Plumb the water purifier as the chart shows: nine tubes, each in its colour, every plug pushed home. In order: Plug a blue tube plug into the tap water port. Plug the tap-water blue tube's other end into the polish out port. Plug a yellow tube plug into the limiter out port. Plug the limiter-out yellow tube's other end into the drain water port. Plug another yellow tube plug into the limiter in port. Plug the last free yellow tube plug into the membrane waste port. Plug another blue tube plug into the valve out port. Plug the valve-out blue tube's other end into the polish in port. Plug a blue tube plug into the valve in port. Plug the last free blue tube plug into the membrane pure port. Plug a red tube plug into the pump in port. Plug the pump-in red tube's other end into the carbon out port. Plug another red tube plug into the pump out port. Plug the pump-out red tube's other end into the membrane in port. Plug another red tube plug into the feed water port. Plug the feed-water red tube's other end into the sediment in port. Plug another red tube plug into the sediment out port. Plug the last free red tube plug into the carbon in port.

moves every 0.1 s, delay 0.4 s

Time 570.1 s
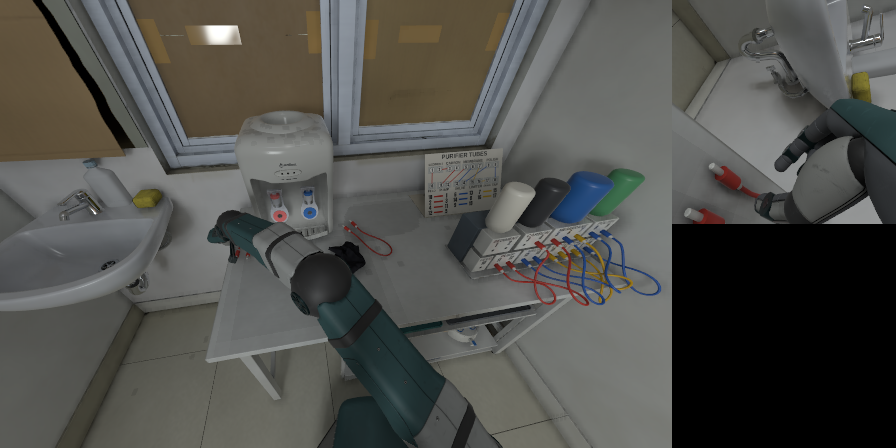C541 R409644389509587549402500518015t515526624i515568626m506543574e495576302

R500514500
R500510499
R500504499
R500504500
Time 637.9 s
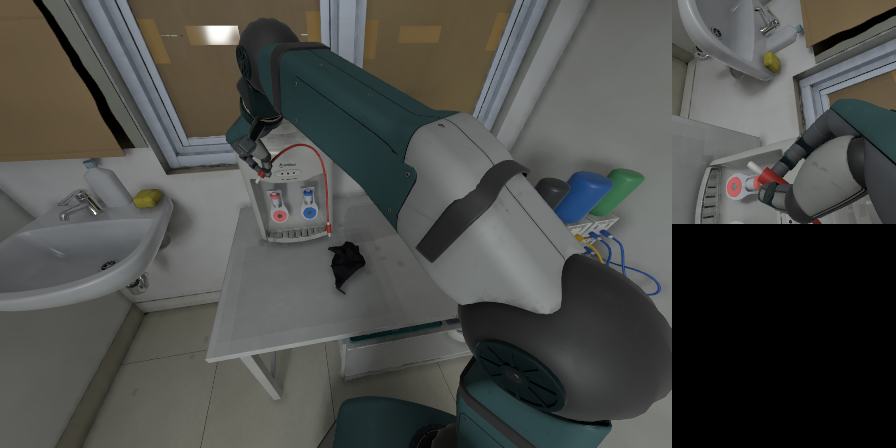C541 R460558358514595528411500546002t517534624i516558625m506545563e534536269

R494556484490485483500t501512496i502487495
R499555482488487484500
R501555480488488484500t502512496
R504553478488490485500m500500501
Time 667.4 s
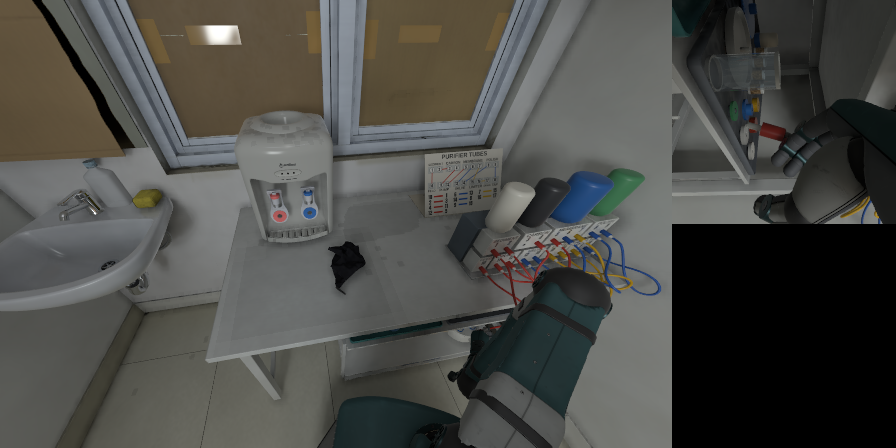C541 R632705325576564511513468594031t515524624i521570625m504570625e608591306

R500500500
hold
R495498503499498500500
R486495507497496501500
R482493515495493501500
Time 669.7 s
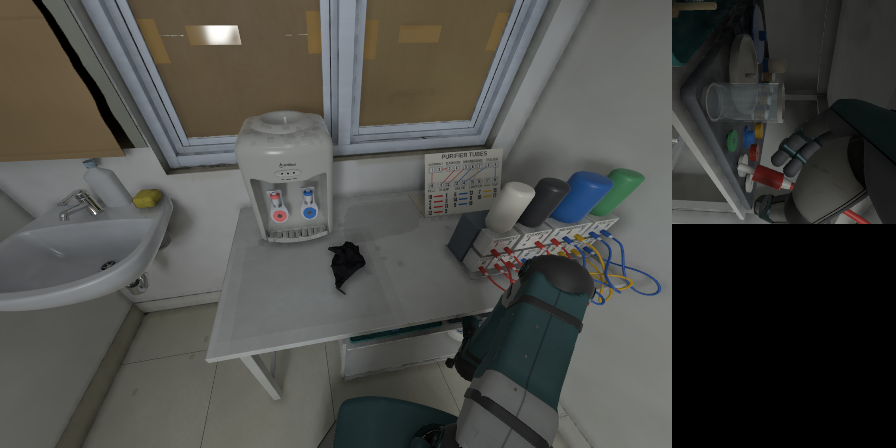C541 R631704337574565515503473596029t515525625i521569625m504569625e602587310

Rt500505500i500495500m500495500
Rt500505500i500495500m500495500
Rt500500499i499500500m500495500
Rm500495500
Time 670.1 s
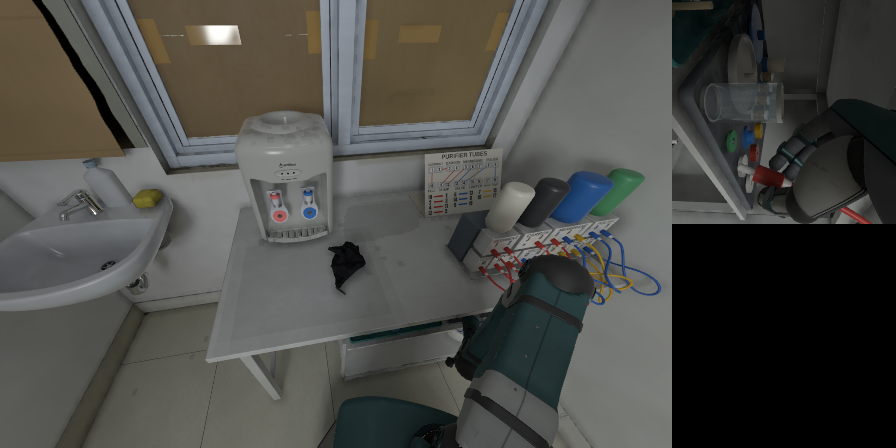C541 R631704338574565516504473596015t515532625i521563625m504562625e601587310

Rt500502499i500498499m500499499
Rt500507499i500495499m500500499
Rt501510498i500492498m500499499
hold
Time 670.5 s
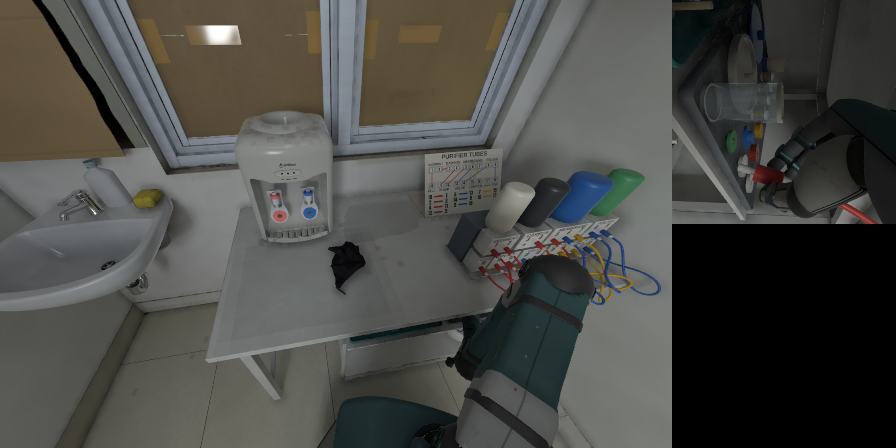C541 R631704338574565516503473596009t515535625i521560626m504556626e601587310

Rt501507498
hold
Rt499499502i500499501m500497501
hold
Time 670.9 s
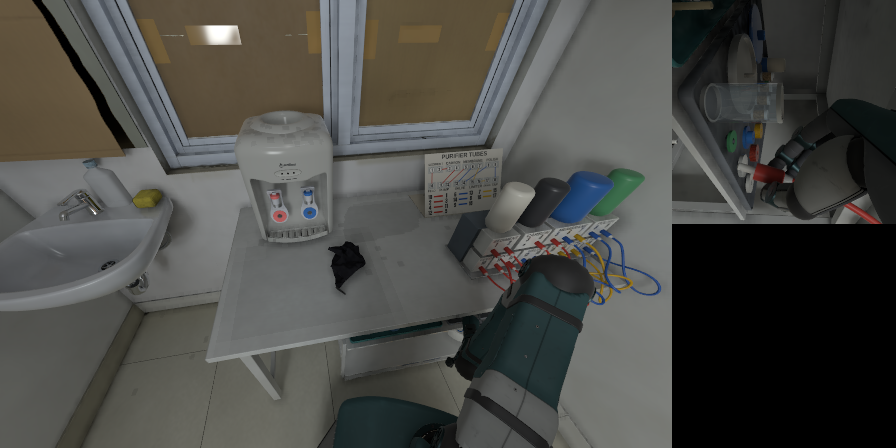C541 R631704338574565516503473596004t515538624i521558625m504554625e601587310

Rt500501501i500498501
Rt500501500i500499500
Rt500505498i500497499m500498499
Rt501509497i500495498m500497499
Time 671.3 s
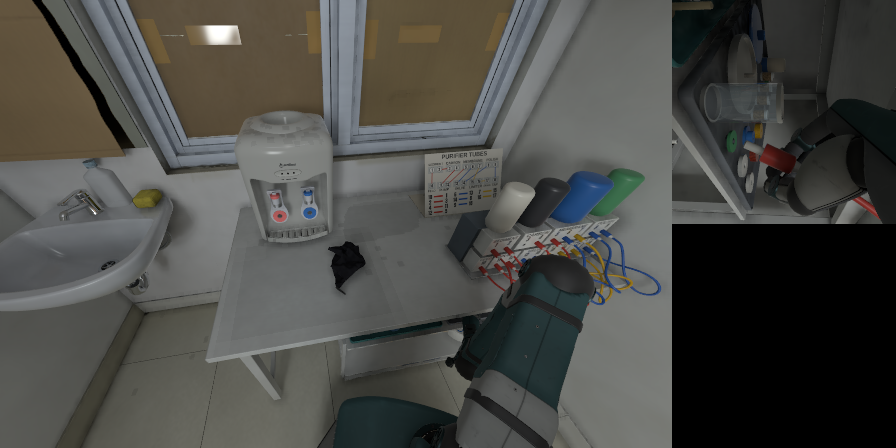C541 R631704338574565516503473596000t516542623i521554625m504552625e601587310

Rt500506498i500497499m500498499
Rt500504499
Rm500500499
Rt500496500i500504500m500507500
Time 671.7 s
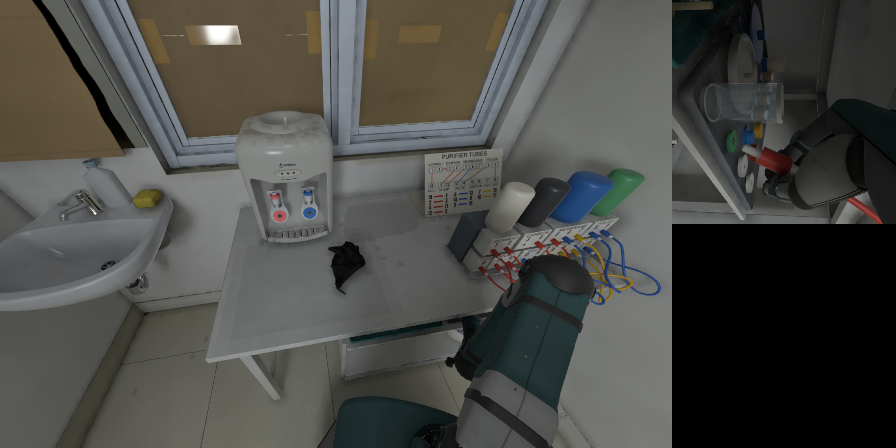C541 R631704338574565516503473596000t515542624i521553625m504550625e601587310

Rt500486500i500512500m500512500
Rt500482500i500515500m501514500
Rm500514500
hold
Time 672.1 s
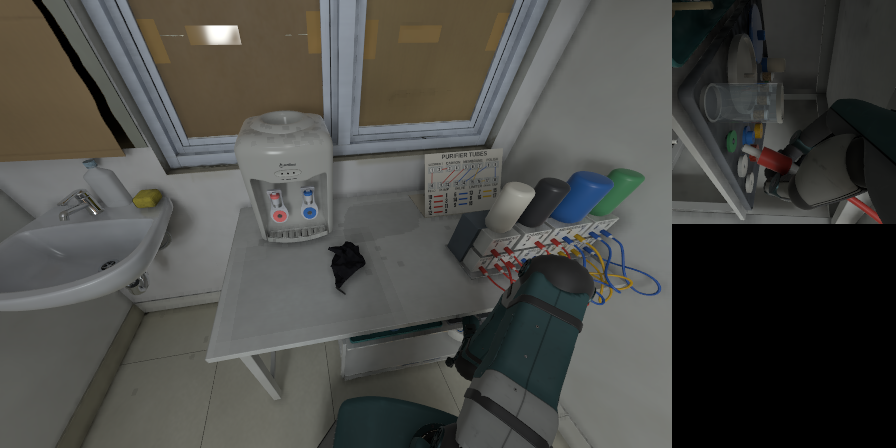C541 R631704338574565516503473596000t515543624i521553625m504549625e601587310

hold
hold
hold
hold
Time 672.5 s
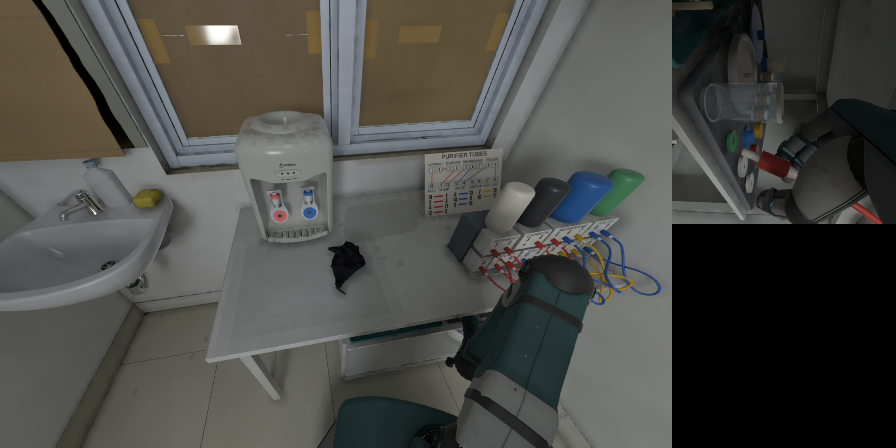C541 R631704338574565516503473596024t515527624i521567625m504565625e601587310

hold
hold
hold
hold
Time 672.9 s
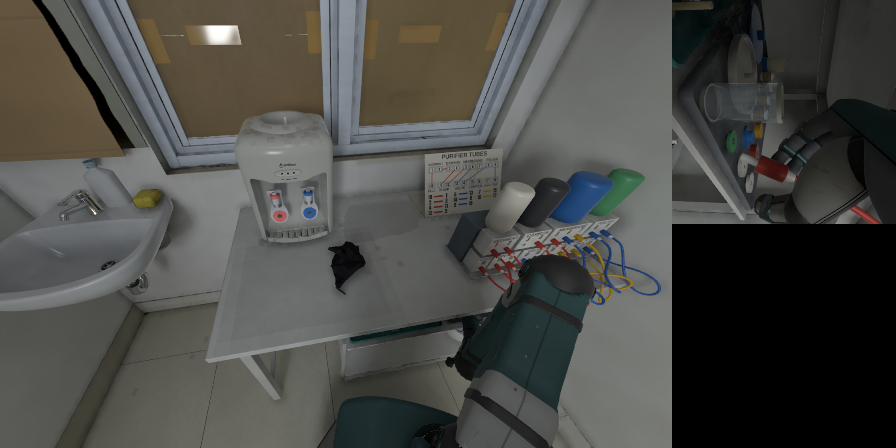C541 R631704338574565516503473596030t515525624i521569625m504569625e601587310

hold
hold
hold
hold
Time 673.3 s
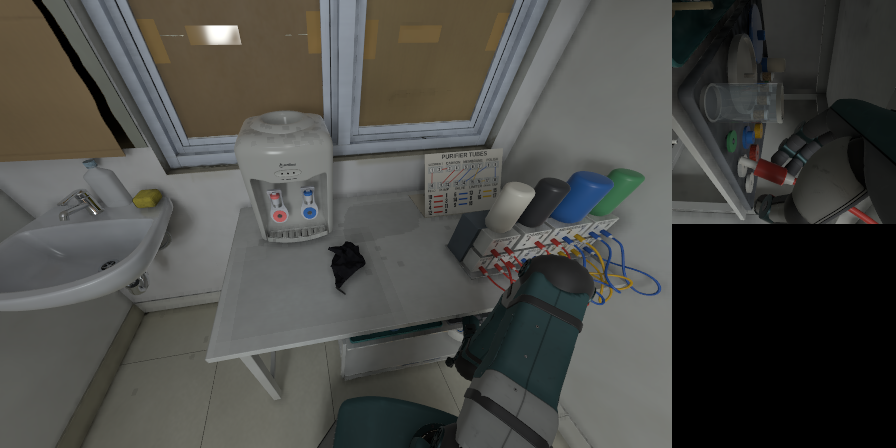C541 R631704338574565516503473596030t515525624i521569625m504569625e601587310

hold
hold
hold
hold
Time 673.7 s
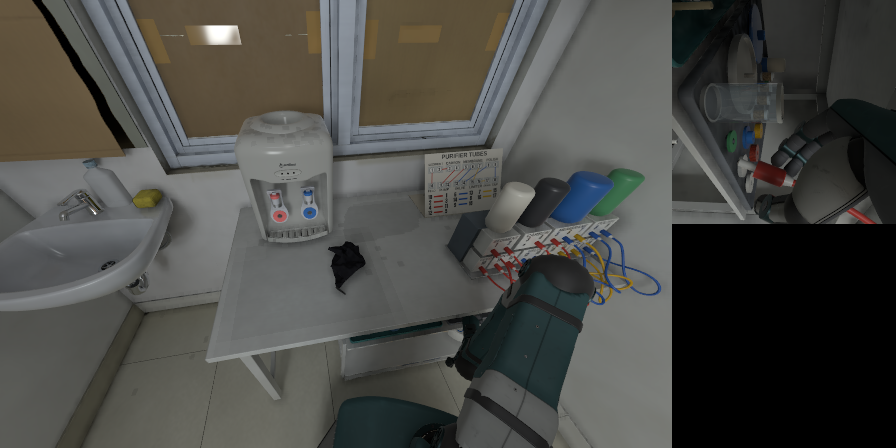C541 R631704338574565516503473596030t515525624i521569625m504569625e601587310

hold
hold
hold
hold
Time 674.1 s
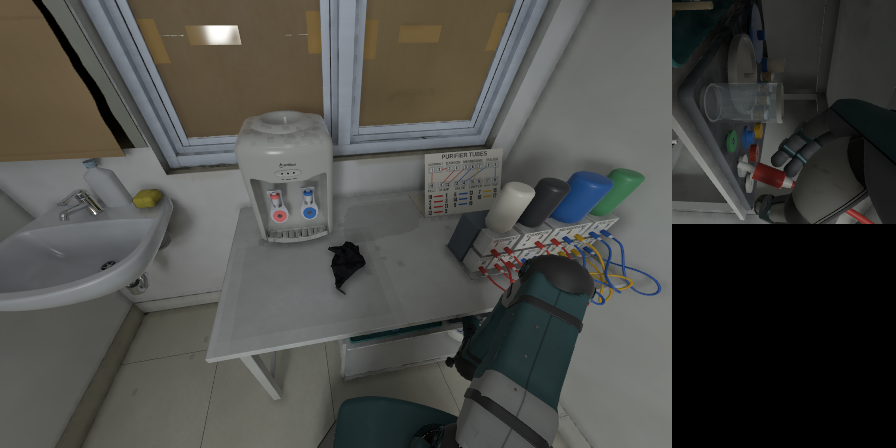C541 R631704338574565516503473596030t515525624i521569625m504569625e601587310

R500500500499500501500
R498499500496500505500
R496498499494501508500
R497498499496501506500
R499499500498500503500
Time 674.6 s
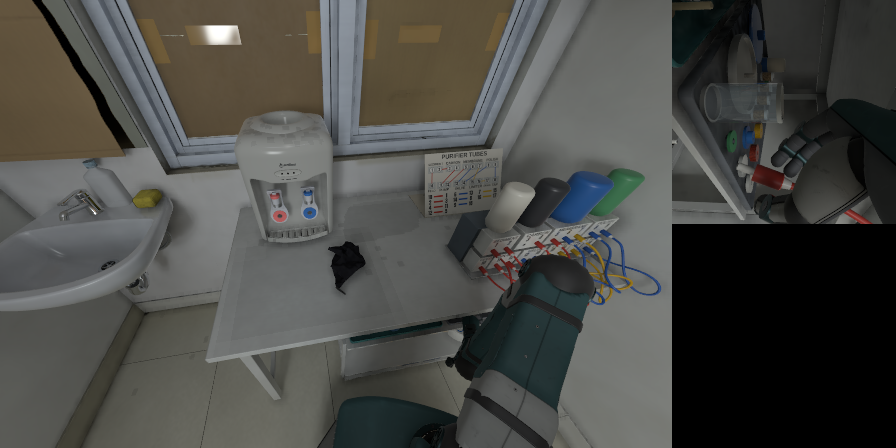C541 R631704338574565515504473596030t515525624i521569625m504569625e601587310

hold
Rt500504500i500495500m500496500
hold
Rt500504500i500495500m500496500
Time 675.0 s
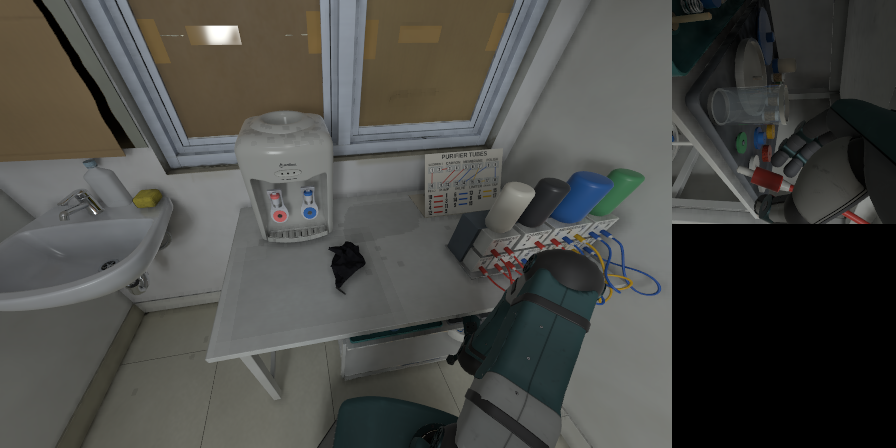C541 R630703337569572511506479598030t515525624i521569625m504570625e600581308

Rt500503500i500495500m500496500
Rt500503500i500495500m500496500
Rt500503500i500495500m500496500
Rt500503500i500495500m500496500
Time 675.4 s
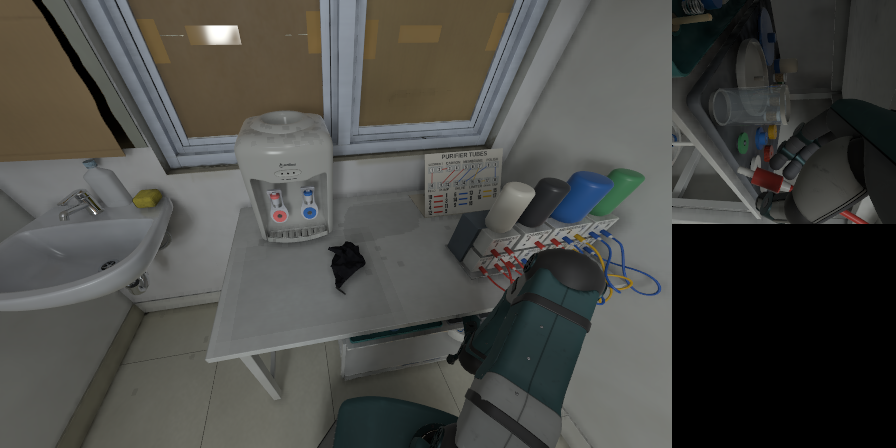C541 R630703337568572511506480598024t515527624i521565625m504567625e599580308

Rt500503500i500495500m500496500
Rt500499500i500499499m500496500
Ri500500499m500496500
Rm500496500
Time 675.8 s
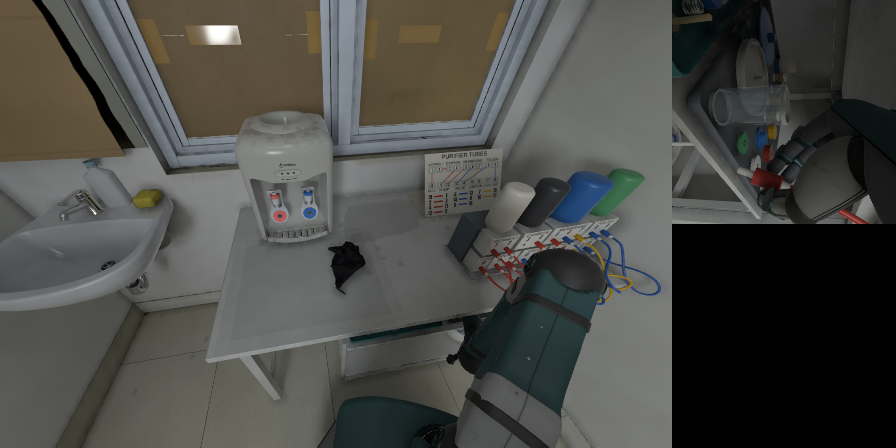C541 R630703337568572511506480598014t515531624i521559626m504561625e599580308

Rm500496500
Rm500495500
Rt500502500m501500500
Rt500506499i500498499m501500499
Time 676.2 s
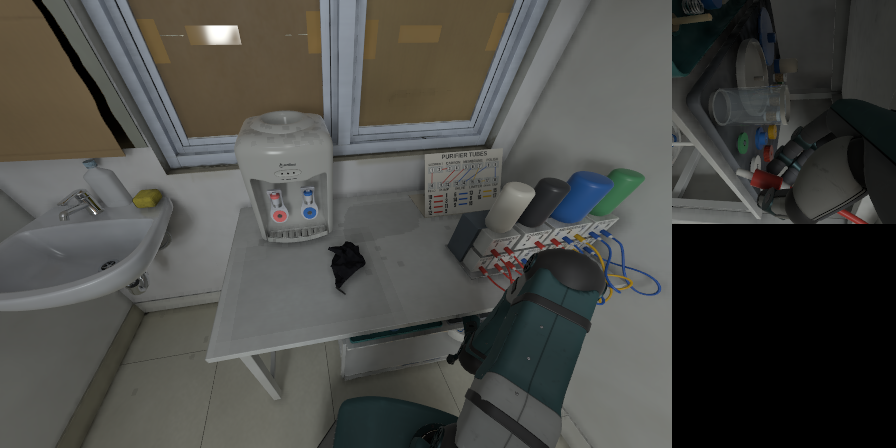C541 R630703337568572511506480598013t515530624i521558625m504556625e599580308

Rt500505499
Rm500499499
Ri499497500
Rt501504499m500498499
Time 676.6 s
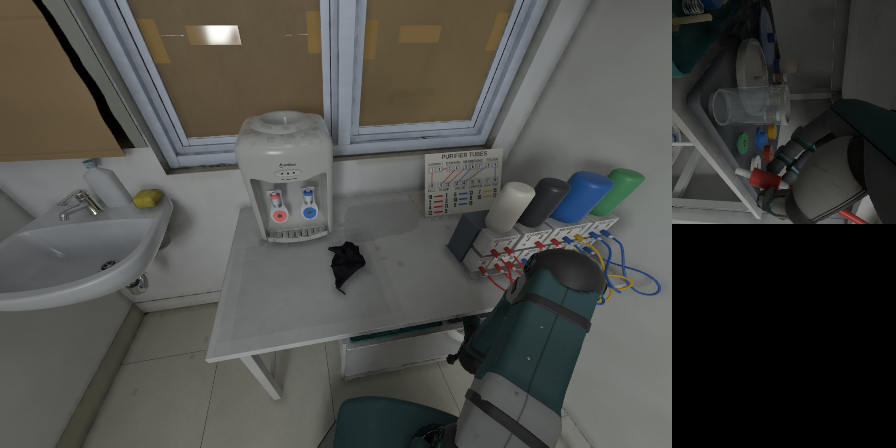C541 R630703337568572511506480598011t515530624i521558625m504554625e599580308

Ri500496499
Rt501505499
Rm500498500
Ri499496499
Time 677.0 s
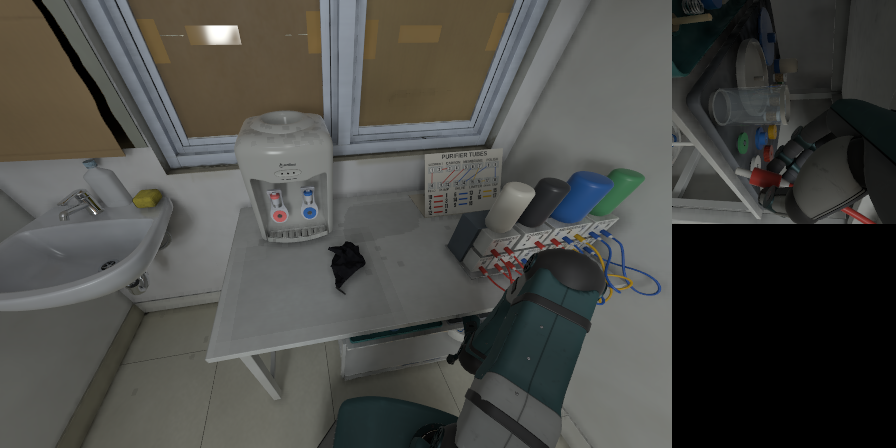C541 R630703337568572511506480598009t515532624i521558625m504554625e599580308

hold
hold
hold
R505498493500503503500t500506498
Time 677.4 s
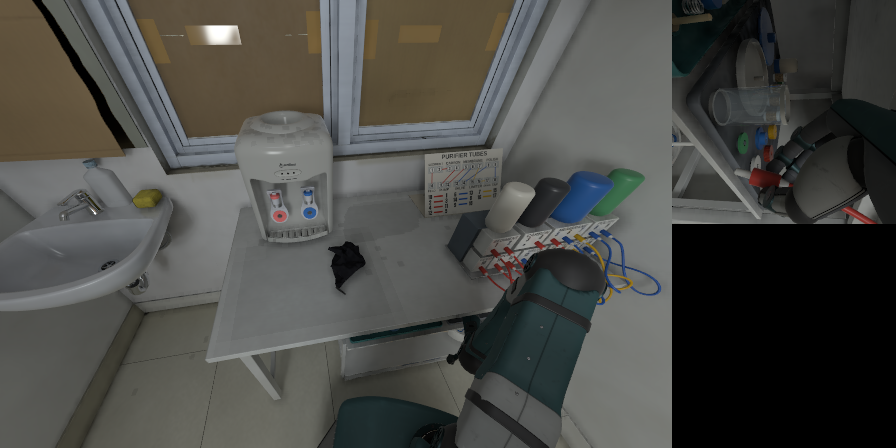C541 R630703337568572511506480598009t515532624i522557625m504553625e599580308

R511496485500507507500t501510497i500493497m500497498
R517494477500512511500t501513496i500491496m500496498
R521492471499515514500
R524488468499518516500t502514496i499490497
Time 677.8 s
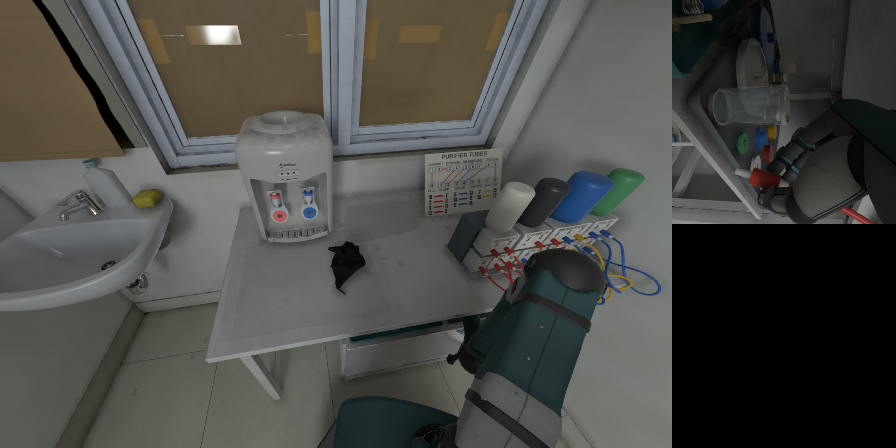C542 R630703337568573510507480598009t515532624i521557625m504553625e599580308

R525485469500519517500t502515496
R526480472501521519500t502514496i499489496
R527475474502522520500
R526471477502523520500
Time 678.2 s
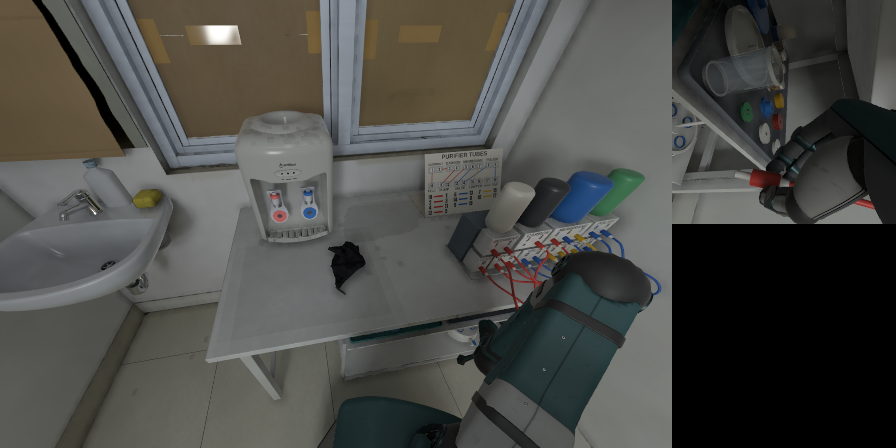C541 R637701326555583498528483595007t515533624i521557625m504552624e602573300

R524469481502523520500
R522466484503523519500
R521462486503524519500
R518456489504525518500
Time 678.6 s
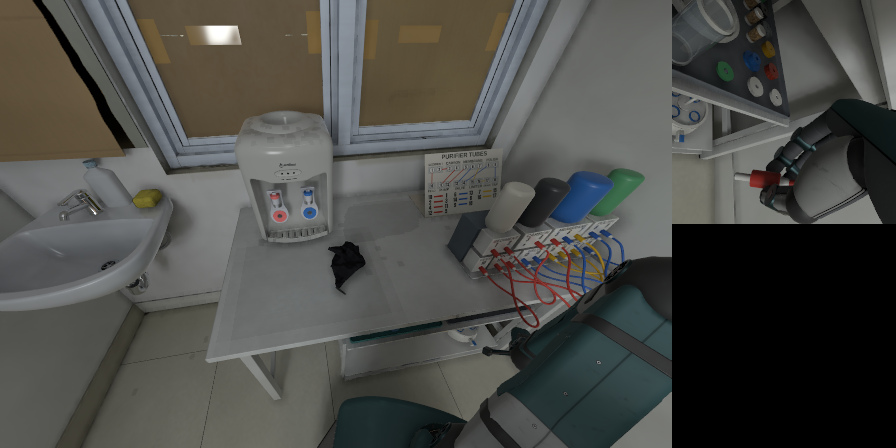C541 R646692315527595487559494580006t514534624i521557625m504552624e600559286

R515452492504524516500
R511450496504523514500
R508450500504522512500
R506450504504520510500t504514496
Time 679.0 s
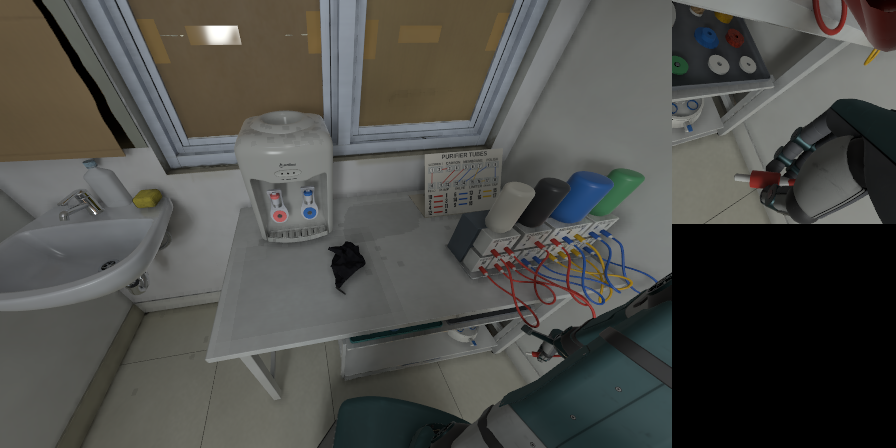C541 R654677309494599489583511555006t514534624i521557625m504552624e593549274

R505450507504519508500
R504451511505518506500
R503452516506516504500
R501455523507513501500
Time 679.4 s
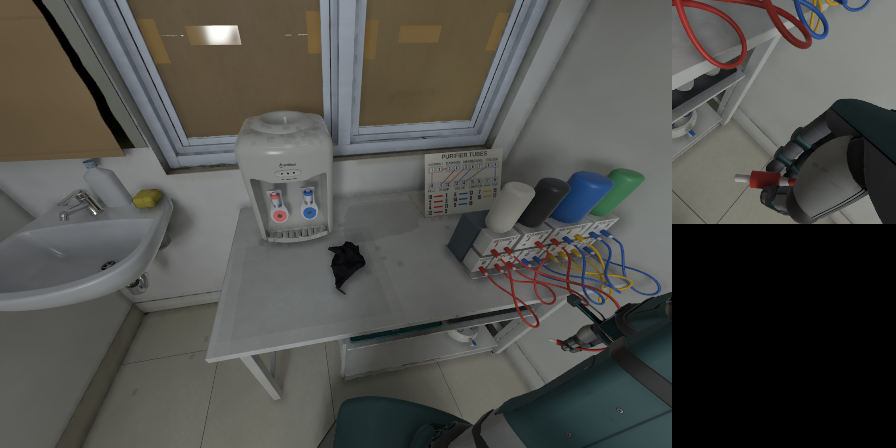C541 R657655308473596501593526526006t514534624i521557625m504552624e585542268

R499460529508510498500
R495470538510507495500
R492480544512503491500
R490490547513500489500
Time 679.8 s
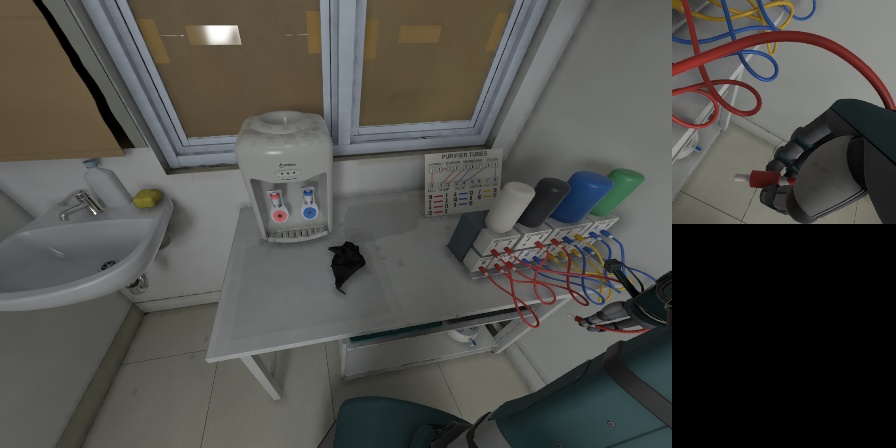C541 R659634314468593517595531504006t515534624i521557625m504552624e578538265

R490497547513498489500
R491503544512497490500t504513496i499488495m500498500
R493506539510496492500t502515495i499489496m500496498
R495509533506496495500
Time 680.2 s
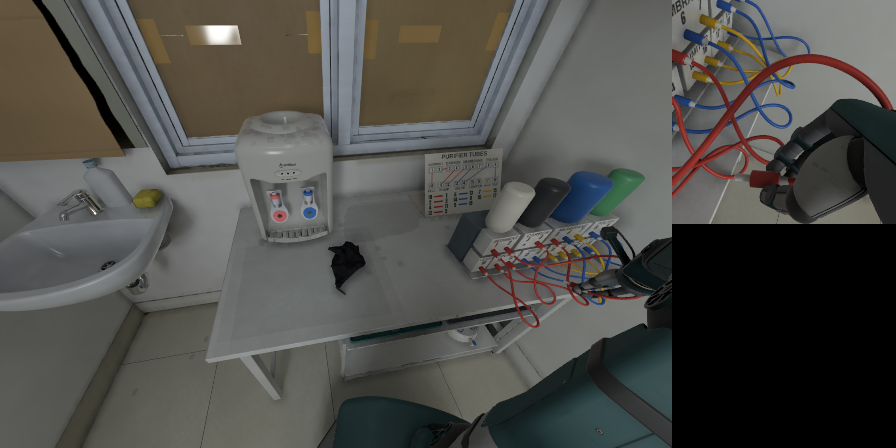C541 R657622331479592534598522501006t515534624i521557625m504552624e572536264

R498512527503497498500
R499512521502498499500
R500510515501498499500
R500505508
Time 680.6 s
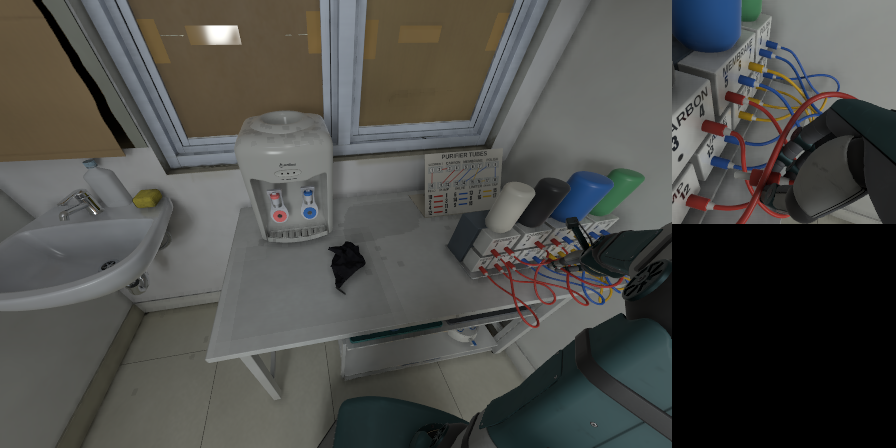C541 R655623349489588547599509508005t515534624i522558625m504551625e571537268

hold
hold
hold
hold
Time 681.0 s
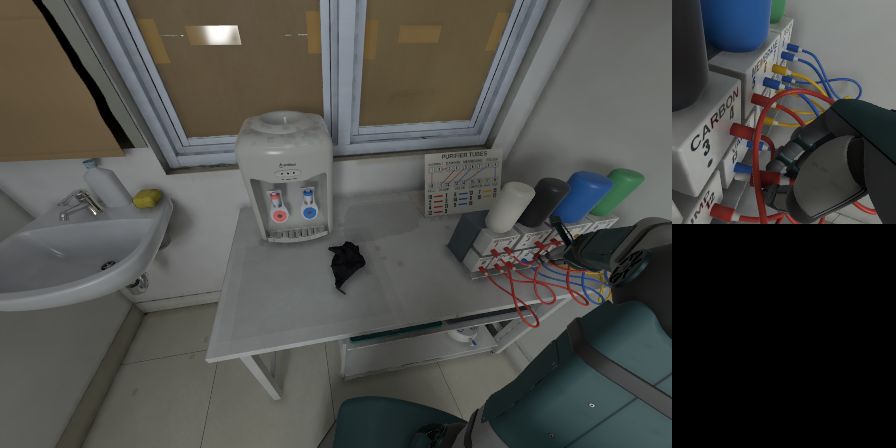C541 R655628357488587548599507511005t514535624i522558626m504552624e575539273

R499501502501503504500
R499501503502506507500
R500502504502507507500
R499502504502507508500
R499501505502507508500
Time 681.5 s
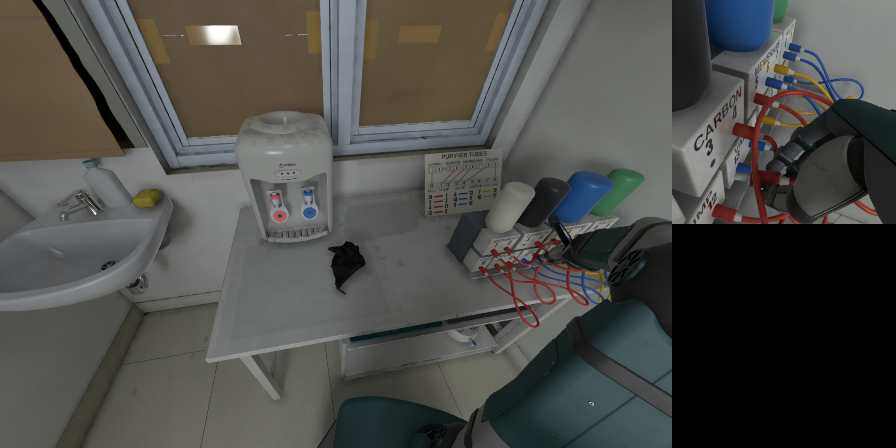C541 R655628357488587549599508511005t514535624i522558626m504552624e575540274

R500501504502507507500
R500501502501504504500
hold
R500500500
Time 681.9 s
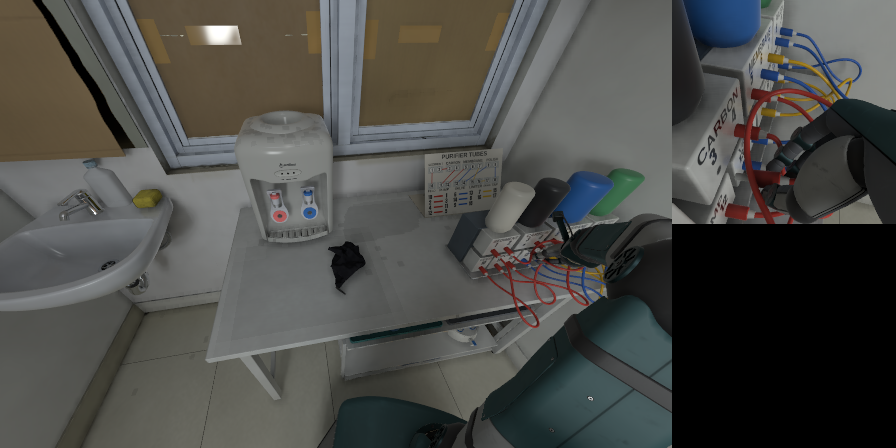C541 R654628359483583553598519501005t514535624i522558626m504552624e576540275

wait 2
R499500502501501501500
R498500505502502501500
R498500505
R499500504
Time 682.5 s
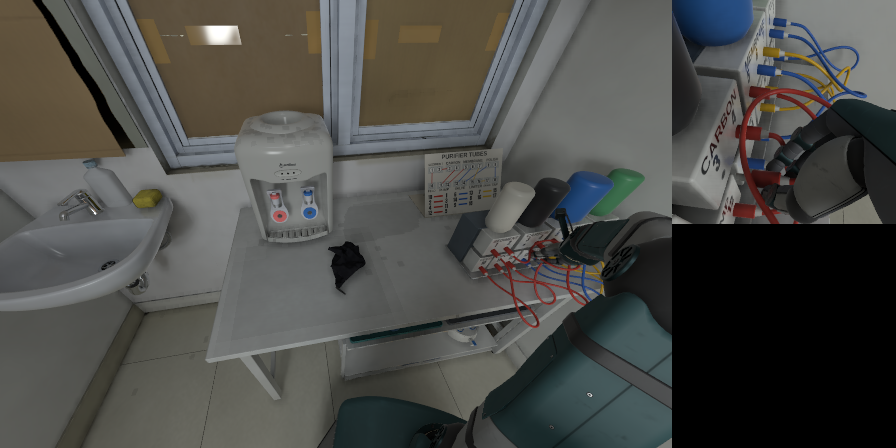C541 R654629360482582554597524496005t514535624i522558626m504552624e577541276

R500500505
R500500505500499500500
R499500503
hold
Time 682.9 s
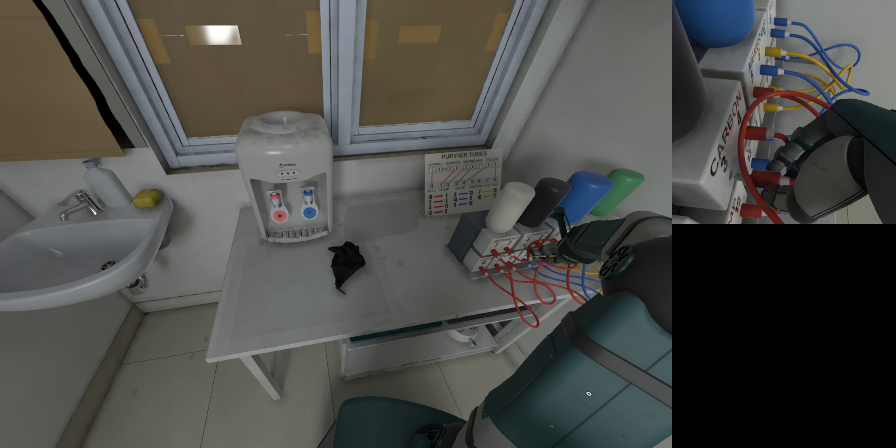C541 R653629362482581556597525495005t514535624i522558626m504552624e577541276

R500500501
hold
hold
R500501502
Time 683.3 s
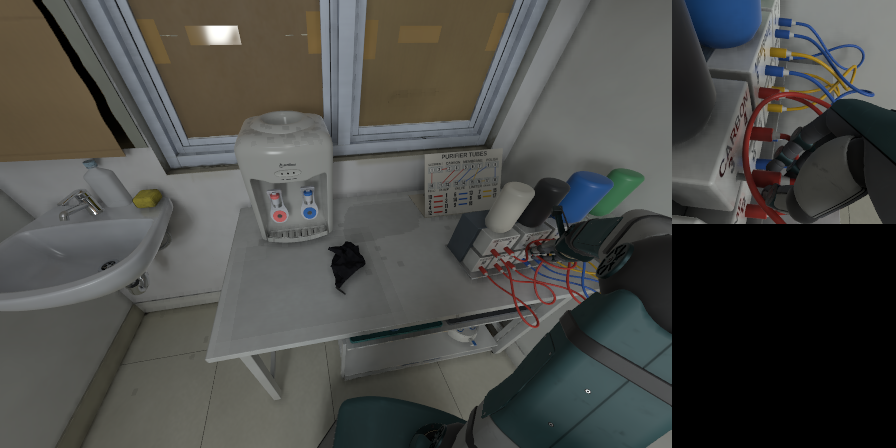C541 R653628363482581556597525496005t514535624i522558626m504552624e577542277

R500500504
hold
hold
hold
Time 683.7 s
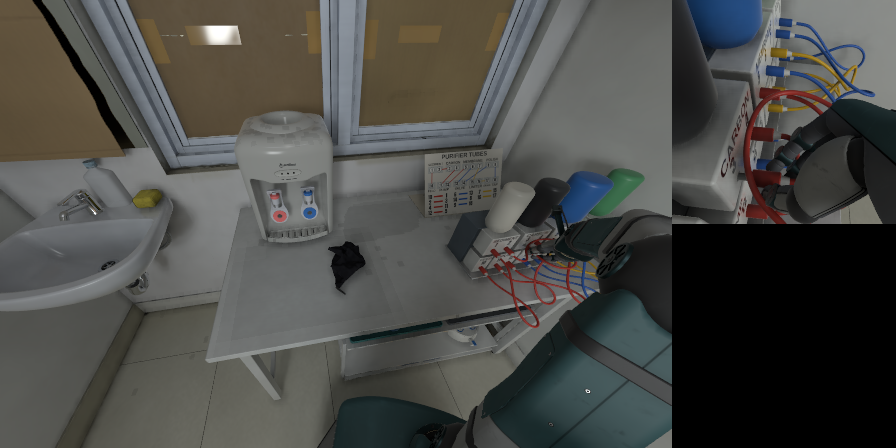C541 R653628364482581556597525496005t514535624i522558626m504552624e577542277

R499500502t504521492i499483494m501493497
R497500503500499500500t504524491i498482493m501492497
R496500505m501492496
R496500507500499500500t504524490i498480492m501492496
R497500507500499500500m501491496
R498500509t504524490
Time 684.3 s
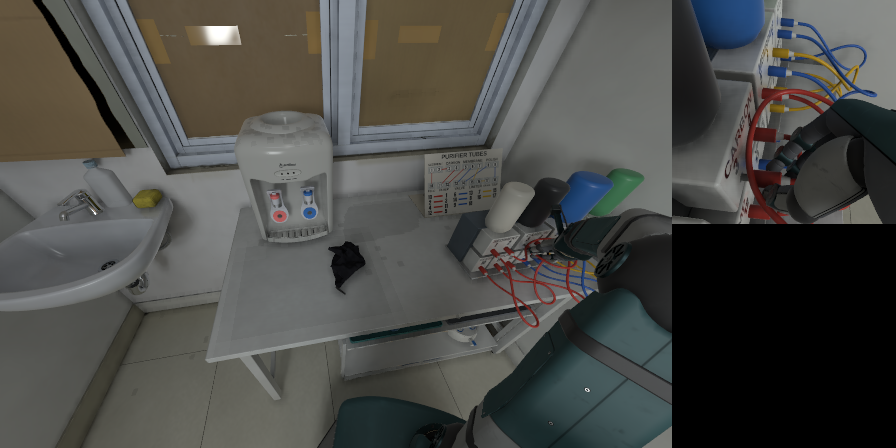C541 R653628364481581556597525496005t513535624i522558626m504552624e577542278

R497500510
R497499509500498499500
R497499508
R497499506
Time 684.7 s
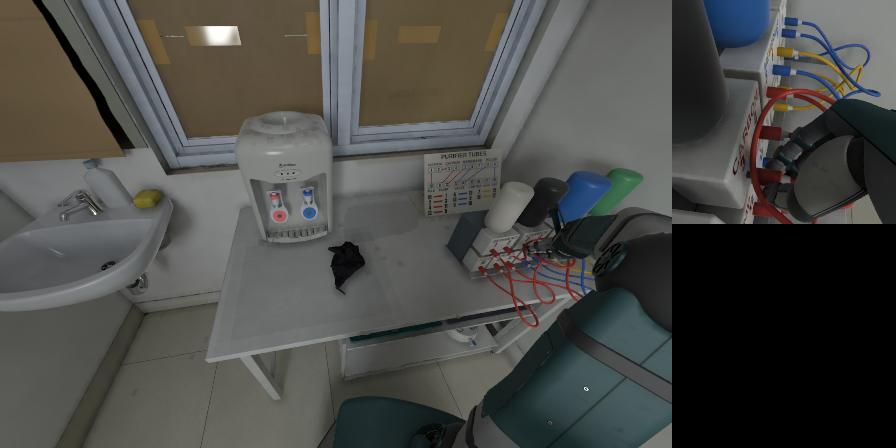C541 R651628366480581556597526497004t514537623i523559626m504552625e577542279

hold
hold
R499499501501501500500
R500500498
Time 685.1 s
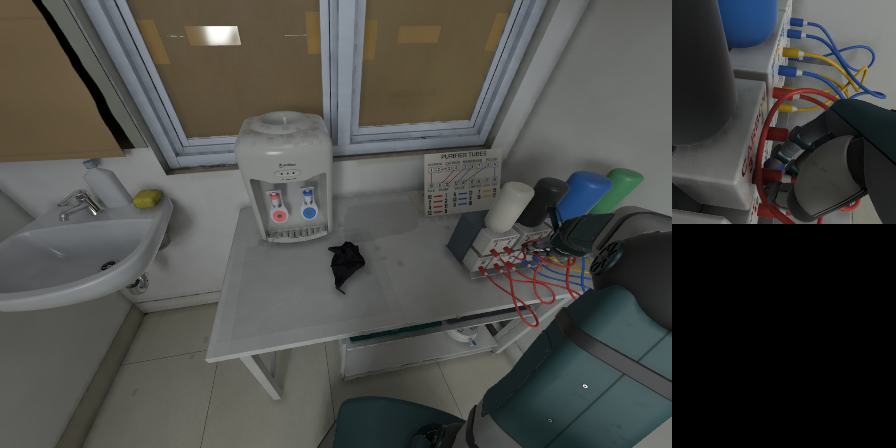C541 R651628367480581555597525498003t513537623i524559627m504552626e577542279

R500500498
R500500499500500500500
hold
R500499499
Ri495479491
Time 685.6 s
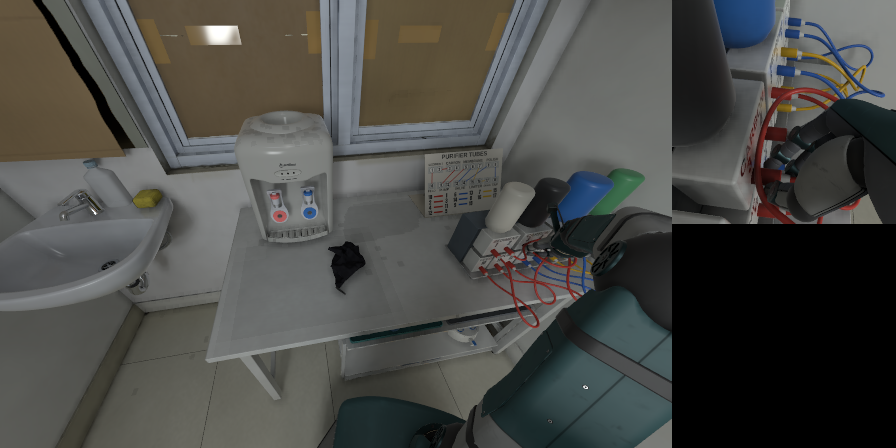C541 R652629366481581556597525497003t514537623i525559627m505551626e577542279

Rt503516494i496485494m500497497
Rt501501499i496499498m499508499
R501495497t501490501i498508499m500515500
R502490496t501488501i498509499m500514501
R502484497500501500500t501488501i499508499m500511500
R502481496t502491501i499504500m500504500
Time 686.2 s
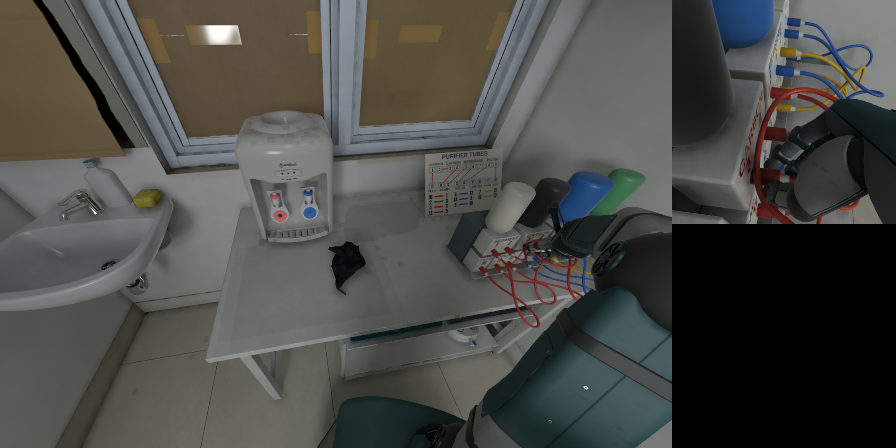C542 R652628366481581556597525497003t514537623i524559627m505551625e577542278

R504478494500501500500t502493501i500501500
R504477493500501500500t503495500i500499500
R504475492500502500500t503497500i500499500
R503473489500502500500t503499500
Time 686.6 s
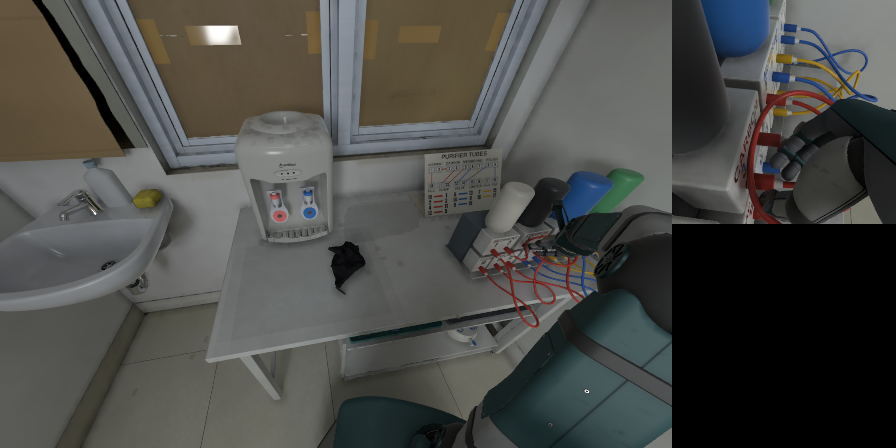C541 R652625365481581556597525496025t514528624i521568625m504567625e576541277

R499472483500502500500t502505500i500498500m500499500
R496473478500502500500t501513498i500494499m500497499
R492474472500503500500t502520495i500489497m500495498
R490475469500503500500t502514497m500496499
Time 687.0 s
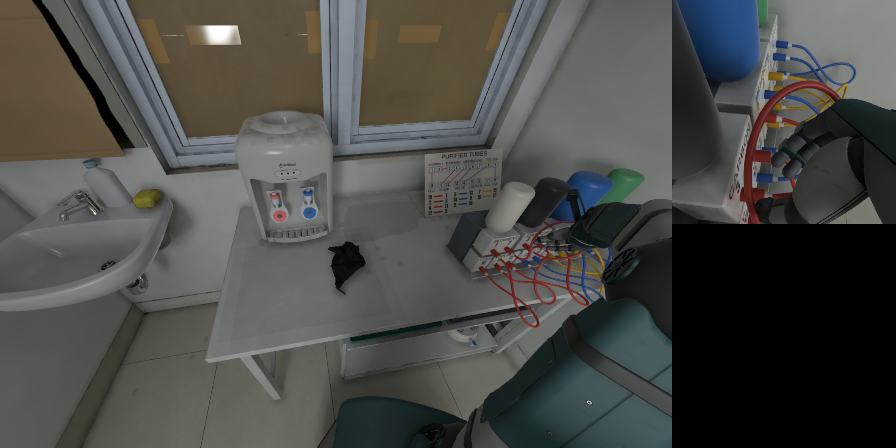C541 R654617363482581556597525495031t514522624i521568625m504568625e574539274

R490480471t501504499i500497499
R493490479499502500500t499486504i500510503m500506502
R496496489
hold
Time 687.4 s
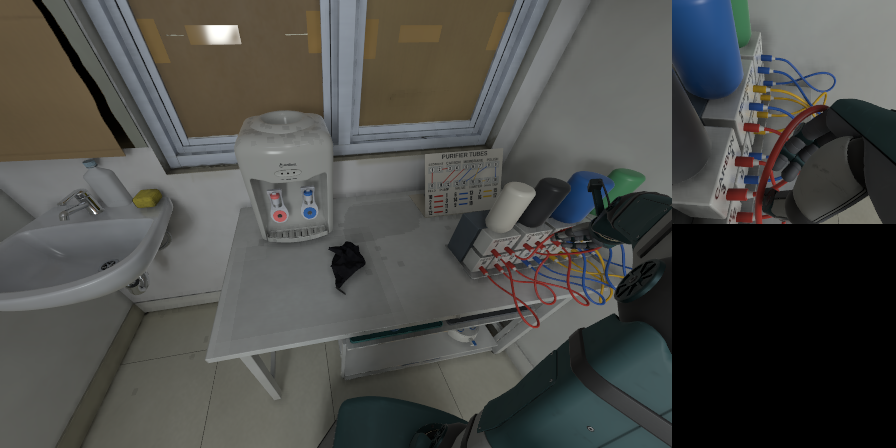C542 R652604354484580557596525491013t515535622i521562624m504563624e567536266

Ri500502500
hold
hold
hold
